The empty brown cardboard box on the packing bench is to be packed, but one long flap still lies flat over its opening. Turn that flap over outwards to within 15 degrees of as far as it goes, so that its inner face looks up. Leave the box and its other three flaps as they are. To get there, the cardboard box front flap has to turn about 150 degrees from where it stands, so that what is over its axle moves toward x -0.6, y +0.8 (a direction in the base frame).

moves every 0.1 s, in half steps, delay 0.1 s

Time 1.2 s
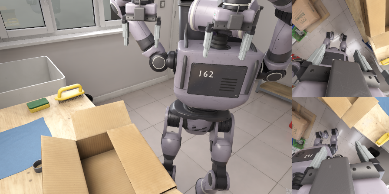C531 R497549420500600501401500514094e475521483 L559547393499600500401499515094e620517423

hold
R497508482500502496500e487506483
R489520453499504490500e469518455
R481534423498504485500e459528433
R478544402498506480500e468524426
R479550393497508477500
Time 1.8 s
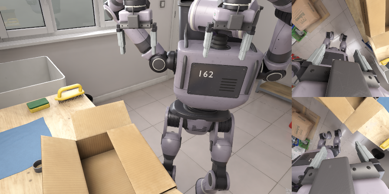C531 R494555408508600500402508517094e469524475 L559547393499600500401499514094e620517423

R478554390497508477500e480526422
R476558389496506476500e479538419
R475562391496506476500e486540419
R476566394496508476500e488548420
R479570396496508476500e491552419
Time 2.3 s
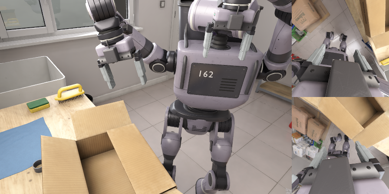C531 R488570379530595497407530523094e464532453 L559547393499600500401499514094e620517423

R480578403496508476500e490560424
R483584410496508476500e494564429
R485584425497506477500
R491582443498506480500
R495574462496506484500
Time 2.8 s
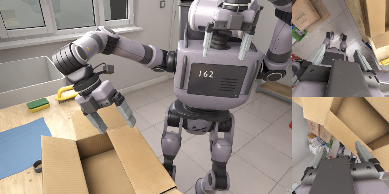C531 R483592356549587492418549528094e462548433 L559547393499600500401499514094e620516423

R499564478496504488500
R499542490497502493500
R499516497499502497500
R500502500
hold
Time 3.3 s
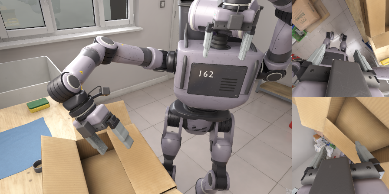C531 R482604352556582489423556530094e461556429 L559547393499600500401499514094e620516423

hold
R502512501
R506532501
R513550506
R520560510
R525558513
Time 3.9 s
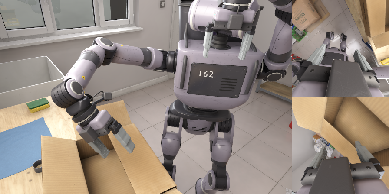C531 R484610352556582489423556530094e460558430 L559547393499600500401499514094e620516423

R527552514
R525544513
R520534510
R515510507
R508482502
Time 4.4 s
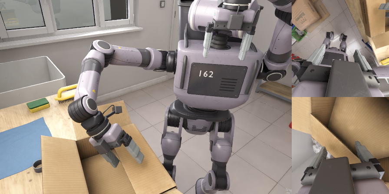C531 R491623356556582489423556530094e457561432 L559547393499600500401499514094e620516423

R503462502
R503454502500498500500
R510448504
R515444507
R525440513
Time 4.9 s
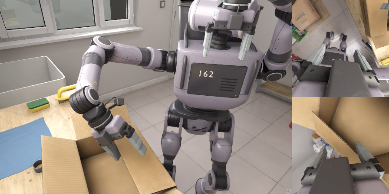C531 R492614357556582489423556529094e458557434 L559547393500600500401499514094e620516423

R535436519
R548438525
R559444529
R571458534
R578472538
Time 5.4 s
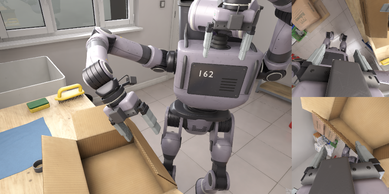C531 R503597362556582490423556529094e459549439 L559547393499600500401499514094e620517423

R579492539
R576512537
R565526532
R553532525
R538532518
